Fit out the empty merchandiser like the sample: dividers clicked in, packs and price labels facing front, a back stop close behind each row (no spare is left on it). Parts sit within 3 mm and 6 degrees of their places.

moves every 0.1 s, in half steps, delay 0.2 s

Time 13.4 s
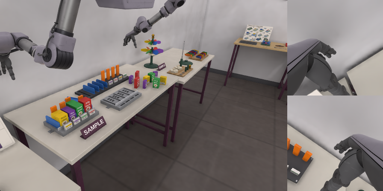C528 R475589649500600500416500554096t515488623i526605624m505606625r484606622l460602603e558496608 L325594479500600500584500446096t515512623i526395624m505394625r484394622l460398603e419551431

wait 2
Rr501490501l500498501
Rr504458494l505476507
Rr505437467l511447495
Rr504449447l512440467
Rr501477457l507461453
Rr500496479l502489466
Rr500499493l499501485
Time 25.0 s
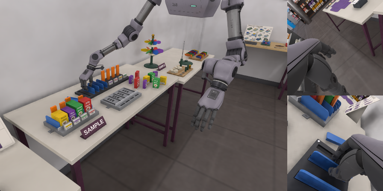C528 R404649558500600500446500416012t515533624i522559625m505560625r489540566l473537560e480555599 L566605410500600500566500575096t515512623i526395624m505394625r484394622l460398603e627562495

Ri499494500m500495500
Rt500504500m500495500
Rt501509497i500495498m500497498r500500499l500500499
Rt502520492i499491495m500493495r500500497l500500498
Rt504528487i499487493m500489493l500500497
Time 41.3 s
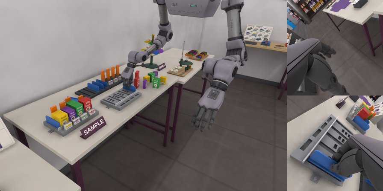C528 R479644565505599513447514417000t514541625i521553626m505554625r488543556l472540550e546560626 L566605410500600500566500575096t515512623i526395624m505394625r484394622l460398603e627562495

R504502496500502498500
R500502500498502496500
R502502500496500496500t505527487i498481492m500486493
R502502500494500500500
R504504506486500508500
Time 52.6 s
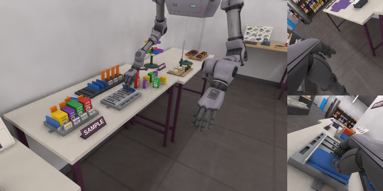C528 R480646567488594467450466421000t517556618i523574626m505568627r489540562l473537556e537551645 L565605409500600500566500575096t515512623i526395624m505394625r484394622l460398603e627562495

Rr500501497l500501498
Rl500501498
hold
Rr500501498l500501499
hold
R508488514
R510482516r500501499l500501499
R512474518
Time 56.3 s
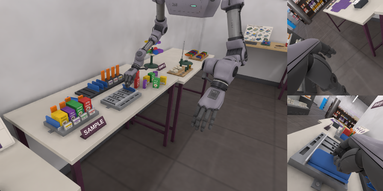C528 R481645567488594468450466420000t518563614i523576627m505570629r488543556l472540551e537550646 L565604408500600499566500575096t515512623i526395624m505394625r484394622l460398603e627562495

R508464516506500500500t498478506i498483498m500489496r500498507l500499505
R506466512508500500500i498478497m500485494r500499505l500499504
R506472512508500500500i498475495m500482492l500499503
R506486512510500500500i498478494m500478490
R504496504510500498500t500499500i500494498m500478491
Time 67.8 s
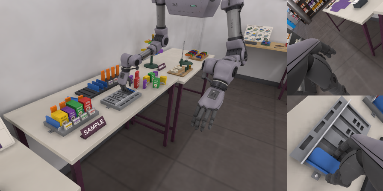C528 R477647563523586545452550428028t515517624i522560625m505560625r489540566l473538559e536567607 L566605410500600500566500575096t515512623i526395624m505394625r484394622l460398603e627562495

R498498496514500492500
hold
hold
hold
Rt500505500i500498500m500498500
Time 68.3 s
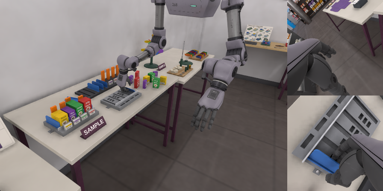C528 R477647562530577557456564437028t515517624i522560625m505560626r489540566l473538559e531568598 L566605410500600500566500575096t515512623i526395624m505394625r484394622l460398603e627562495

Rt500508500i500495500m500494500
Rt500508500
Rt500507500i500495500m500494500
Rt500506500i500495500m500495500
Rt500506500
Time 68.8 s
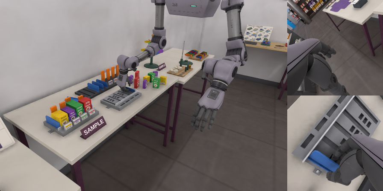C528 R477647562530577557456564437017t515524624i521556625m505556626r489540566l473538559e531568598 L566605410500600500566500575096t515512623i526395624m505394625r484394622l460398603e627562495

Rt500506500
Rt500506500
Rt500506500i500499500
hold
Rt501510497i500494498m500493497r500500499l500500499
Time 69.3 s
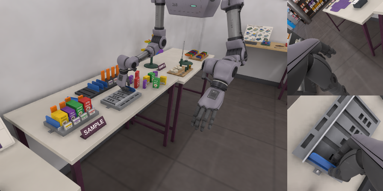C528 R477647562530577557456564437004t515532625i521551625m505551626r489540566l473538559e531568598 L566605410500600500566500575096t515512623i526395624m505394625r484394622l460398603e627562495

R500496500t502520492i499489495m500488493r500500497l500500497
R500492502t503527488i499485493m500484491
R500486502i499485493m500487492r500500497
R500484502t503526488i499484493m500486492r500500497l500500498
R500484504496500504500l500500498
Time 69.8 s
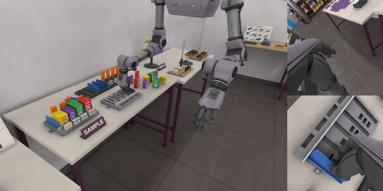C528 R477646562530577557456564437000t515536624i521550625m505549625r489540564l473538557e531568599 L566605410500600500566500575096t515512623i526395624m505394625r484394622l460398603e627562495

R502484506488500506500r500500497l500500498
R504488510480498510500t503526489l500501498
R502490514474498514500r500501497l500501498
R504492516468500515500
R506494518462500519500r500501498l500501498
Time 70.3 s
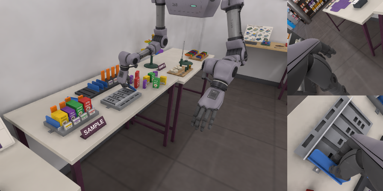C528 R477642563527581552455558433000t515537624i521550625m505549625r489541560l473538554e535567605 L566605410500600500566500575096t515512623i526395624m505394625r484394622l460398603e627562495

R506496518464500519500
R506498514470500515500
R502498506482500508500r500501499l500501499
R500500502
R498500500498500500500
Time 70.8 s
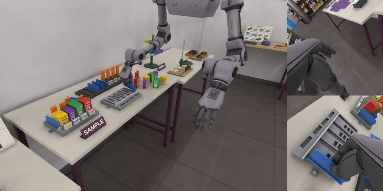C528 R478641566511596524448526419000t515536624i521550625m505549625r488542557l472539551e543561624 L566605410500600500566500575096t515512623i526395624m505394625r484394622l460398603e627562495

hold
hold
R504510496494488506500
R506518492488478510500
R506518494492482508500
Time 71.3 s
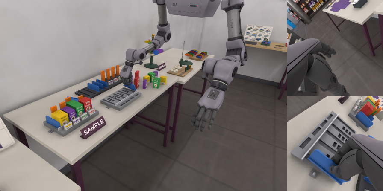C528 R478641567511597520448523418000t515536624i521550625m505549625r488543556l472540551e543561626 L566605410500600500566500575096t515512623i526395624m505394625r484394622l460398603e627562495

R500512496
R502506494
R508502496
R508502498
hold
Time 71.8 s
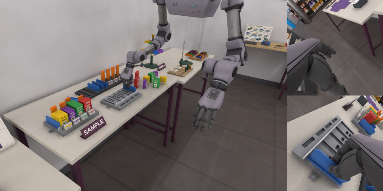C528 R478644565503599516456516411000t515536624i521550625m505549625r488543556l472540551e543560626 L566605410500600500566500575096t515512623i526395624m505394625r484394622l460398603e627562495

hold
hold
R500502500498502498500
R498504500496502496500
R498504498496500496500
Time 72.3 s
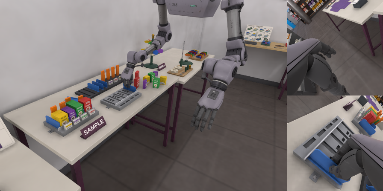C528 R479644565504599516456516411000t515536624i521550625m505549625r488543556l472540551e544560625 L566605410500600500566500575096t515512623i526395624m505394625r484394622l460398603e627562495

R498502498494500500500
R502504504486500508500
R508504512478500514500
R508504514478500514500
R504504510484500512500
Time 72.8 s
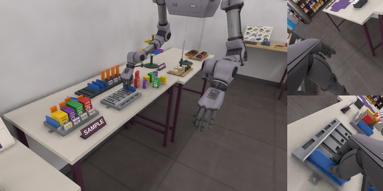C528 R479645565502600508456508411000t515536624i521550625m505549625r488543556l472540551e543560628 L566605410500600500566500575096t515512623i526395624m505394625r484394622l460398603e627562495

R502504504
hold
hold
R502504502496500502500t505538479i498476487m500481487
R504504504494500506500t507546471i498472484m500477484
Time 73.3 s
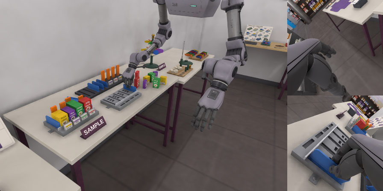C528 R479646566495600498456496410000t515536624i521550625m505549625r488543556l472540551e545557633 L566605410500600500566500575096t515512623i526395624m505394625r484394622l460398603e627562495

R506510508t507546470i498471483m500477483
R508516508498500502500t508546470i498470483m500475483
R512522512
R516528514
R516528514t508546469i498471484m500475482
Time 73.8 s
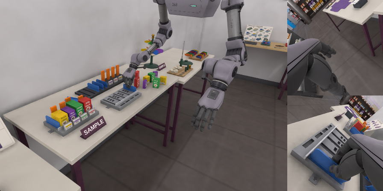C528 R480646566492599494456490411000t515538623i521550626m505549625r488543556l472540551e546556634 L565605410500600500566500575096t515512623i526395624m505394625r484394622l460398603e627562495

R514526512
R506514506
R500504500
R498502500
hold
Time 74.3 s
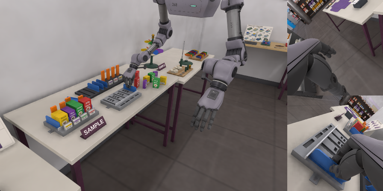C528 R480646566492599494456491411000t514538623i521550626m505549625r488543556l472540551e546556634 L565605410500600500566500575096t515512623i526395624m505394625r484394622l460398603e627562495

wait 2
R500498500t507542475i498475487m500478485
R500494500t506536482i498479490m500481488r500501499l500501499
Rt504529487i499483492m500485491
Rt503521492i499487495m500488494r500501499
Rt502516494i499490496m500491495
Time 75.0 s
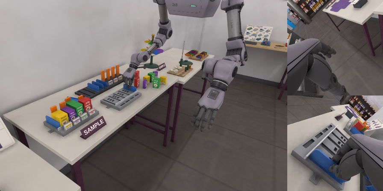C528 R480646566492600494456491411000t515537623i521550626m505549626r488543556l472540551e546556634 L566605410500600500566500575096t515512623i526395624m505394625r484394622l460398603e627562495

Rt501514496i499491497m500492496
Rt501510497i499494498m500494497
Rt500504499i500498499m500498499
Rt500501499i500501500m500501500
Rt500500499
Rt500500499i500501500
Ri500502501m500501500
Rt500498500i501506501m500503500r500500501
Rt500495500i501512499m500508499r500498504l500498503
Rt500493500i502516497m500511499r500499505l500499504
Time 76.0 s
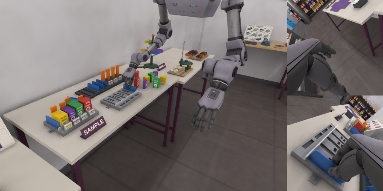C528 R480645566492600494456492411002t515534624i521551626m505551626r488544555l472541550e546556634 L566605410500600500566500575096t515512623i526395624m505394625r484394622l460398603e627562495

Rt500496500i501511498r500499505l501497506
Rt500499500i500504500r500499505l501498506
Rt500502500i500498501r500499505l500498505
Rt500503501r500499504
Rt500503500i500498500r500499503
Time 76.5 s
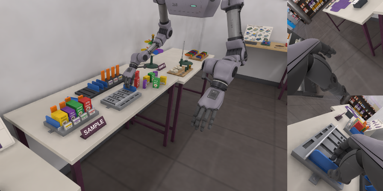C528 R480645566492600495456492411021t515528624i522566625m505562625r488542561l473538556e546556634 L566605410500600500566500575096t515512623i526395624m505394625r484394622l460398603e627562495

R500494500l500500501
R500458500r500499501
R494422502
R460426503502502498500
R420454503502504496500
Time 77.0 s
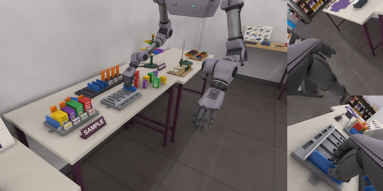C528 R480642566492600494456492411016t515531624i522563625m505562626r489540566l473537559e547555636 L566605410500600500566500575096t515512623i526395624m505394625r484394622l460398603e627562495

R390476500502504496500
R384492502502504496500
R382502502502506498500
R382508502502506498500
R384512504502506496500
